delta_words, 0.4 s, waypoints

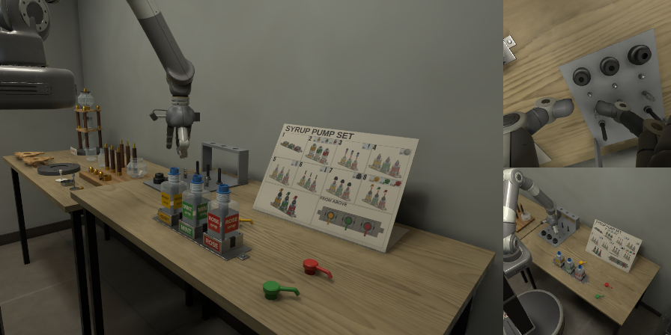R -239 243 1162, 0 100 1, -32 -1 95, 30, tips 0 -31 157, 30 125 157, 0 22 160, -30 122 160. Base. Camera 381, 1 23 97, 100 -3 0

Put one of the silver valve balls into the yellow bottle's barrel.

R left 45 down 59 away 103 ccw 5 close 10t500506500i500499501m500497499r500503497 B500500500
